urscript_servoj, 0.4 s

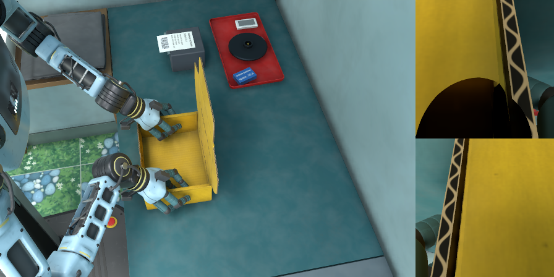R joints 5 34 -59 116 -17 -76 -17, 396 -123 41, 63 -8 -77, 10 99 -2, 25, tips 18 -16 129, 19 25 130, -19 18 129, -19 -15 130. L joints 4 30 -53 111 -13 -66 -33, 425 101 35, 64 -4 -77, 10 99 4, 4, tips 19 10 128, 19 -10 127, -19 -9 128, -19 11 130. Torso joints 774. Base. Camera 346 -615 1022, 14 54 -83, 97 -26 -1
servoj([0.0857, 0.5941, -1.0231, 2.0278, -0.2896, -1.3204, -0.3040]) # right
rq_move(198) # right
set_thumb([0.018, -0.016, 0.129]) # right
set_index([0.019, 0.025, 0.130]) # right
set_middle([-0.019, 0.018, 0.129]) # right
set_ring([-0.019, -0.015, 0.130]) # right
servoj([0.0698, 0.5191, -0.9200, 1.9388, -0.2239, -1.1531, -0.5839]) # left
rq_move(247) # left
set_thumb([0.019, 0.010, 0.128]) # left
set_index([0.019, -0.010, 0.127]) # left
set_middle([-0.019, -0.009, 0.128]) # left
set_ring([-0.019, 0.011, 0.130]) # left
set_torso([0.774])
set_base([0.000, 0.000, 0.0000])

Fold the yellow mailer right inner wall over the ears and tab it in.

servoj([0.0804, 0.5971, -1.0299, 2.0222, -0.3261, -1.3068, -0.2879]) # right
rq_move(237) # right
set_thumb([0.018, -0.011, 0.128]) # right
set_index([0.019, 0.007, 0.125]) # right
set_middle([-0.019, 0.007, 0.125]) # right
set_ring([-0.019, 0.000, 0.123]) # right
servoj([0.0476, 0.5168, -0.9315, 1.9039, -0.3087, -1.0967, -0.5321]) # left
rq_move(255) # left
set_thumb([0.019, -0.004, 0.121]) # left
set_index([0.019, 0.009, 0.116]) # left
set_middle([-0.019, 0.014, 0.115]) # left
set_ring([-0.019, -0.016, 0.114]) # left
set_torso([0.773])
set_base([0.000, 0.000, -0.0001])
